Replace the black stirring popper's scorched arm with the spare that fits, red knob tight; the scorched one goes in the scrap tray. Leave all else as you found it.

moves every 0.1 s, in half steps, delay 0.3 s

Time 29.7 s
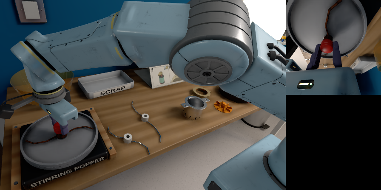C533 R452590340500600500414500551030e526516315

R506502484499382498500
R509502485499384498500e507486515
R511502488499384498500e508484516
R515502490499382498500
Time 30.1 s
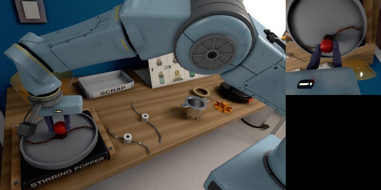C533 R452590337499600501411500455030e528512321

R516500495499384498500
R517502496501384497500
R517500501499384498500
R517500504499386498500
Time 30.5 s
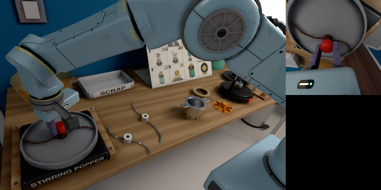C533 R454590335499600500468500405030e529509324

R514500507500386500500
R511500510499388498500
R509500511499390498500
R506500513500392500500
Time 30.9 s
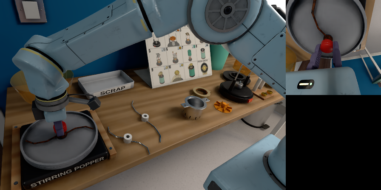C533 R457590335500600500560500420030e532505334

R504500514500394500500
R501498513499398498500
R499498513499398498500
R494498513498398501500
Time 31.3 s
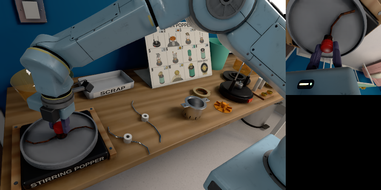C533 R459590338500600500599500490030e533505341

R493498512498404501500
R494498509500424500500
R496500505500448500500
R497500502500474500500
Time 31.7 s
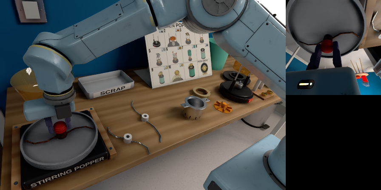C533 R458590340500600500578500562030e533508348

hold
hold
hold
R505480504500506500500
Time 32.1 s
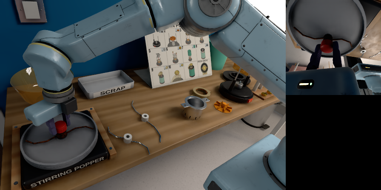C533 R458589341500600500554500584030e533509349

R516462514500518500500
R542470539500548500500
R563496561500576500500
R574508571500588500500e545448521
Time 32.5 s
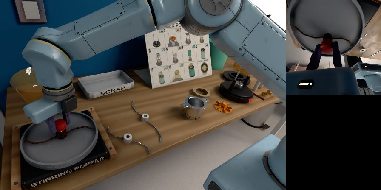C533 R458587342500600500557500582031e534508349

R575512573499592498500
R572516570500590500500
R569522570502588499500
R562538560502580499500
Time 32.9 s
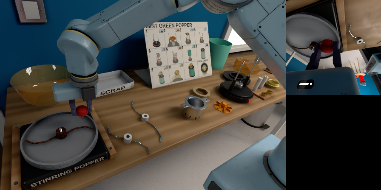C533 R474586357500600500595500532031e545495355

R548556548500564500500
R526566529500538500500
R508562509500512500500
R500552500500502500500
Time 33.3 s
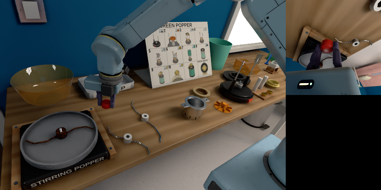C533 R487594370500600500596500473030e549492358

R500536500
R499522498
R499516498500500500512
R500510500
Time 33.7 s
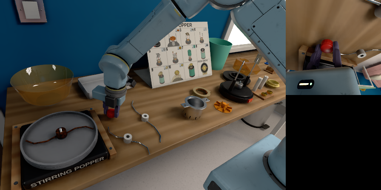C533 R488605372500600500595500467030e546497360

hold
hold
hold
hold
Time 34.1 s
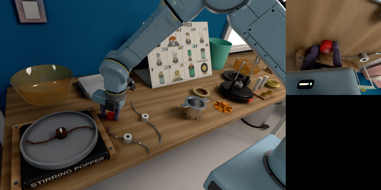C533 R488608371500600500594500467042e544499361

R503476498
R507450496
R502422492500502500500
R489408483500508500500
R462424453502526499500
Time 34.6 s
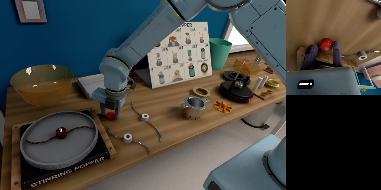C533 R488604371500600500594500467042e545498360

R437456424502542499500
R423482410500548500500
R423494410500550500500e448532427
R424498411500550500500
